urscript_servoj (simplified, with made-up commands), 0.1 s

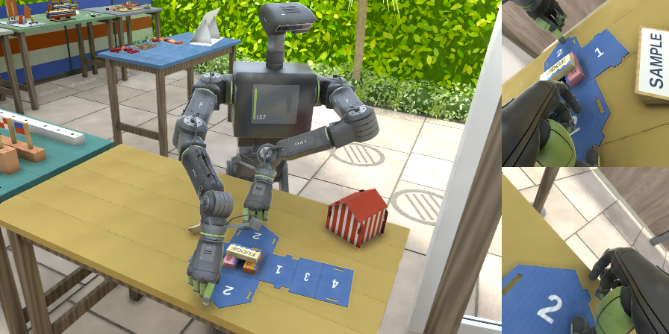R joints 83 16 -103 35 75 -51 47, 716 -224 811, -7 3 -100, 95 -30 -8, 34, tips 15 13 109, 15 80 110, 6 44 75, -10 40 66, -21 39 59. L joints 92 3 -115 104 39 -65 100, 433 -103 814, 7 -3 -100, -93 37 -8, 33, tips 15 -14 110, 15 -81 110, 6 -43 75, -9 -40 66, -21 -39 60. Torso joints 366. Base. Camera 1516 -239 1578, -88 10 -46, 9 99 5
right: servoj([1.4524, 0.2744, -1.7962, 0.6099, 1.3062, -0.8942, 0.8257])
right: rq_move(165)
right: set_thumb([0.015, 0.013, 0.109])
right: set_index([0.015, 0.080, 0.110])
right: set_middle([0.006, 0.044, 0.075])
right: set_ring([-0.010, 0.040, 0.066])
right: set_little([-0.021, 0.039, 0.059])
left: servoj([1.6024, 0.0597, -2.0115, 1.8199, 0.6815, -1.1356, 1.7479])
left: rq_move(166)
left: set_thumb([0.015, -0.014, 0.110])
left: set_index([0.015, -0.081, 0.110])
left: set_middle([0.006, -0.043, 0.075])
left: set_ring([-0.009, -0.040, 0.066])
left: set_little([-0.021, -0.039, 0.060])
set_torso([0.366])
set_base([0.000, 0.000, 0.0000])

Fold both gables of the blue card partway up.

right: servoj([1.4459, 0.2821, -1.8015, 0.6318, 1.2933, -0.8888, 0.8479])
right: rq_move(164)
right: set_ring([-0.010, 0.041, 0.066])
right: set_little([-0.021, 0.039, 0.060])
left: servoj([1.5864, 0.0598, -2.0196, 1.8012, 0.6672, -1.1228, 1.7440])
left: rq_move(167)
left: set_thumb([0.015, -0.014, 0.109])
set_base([0.000, 0.000, 0.0003])
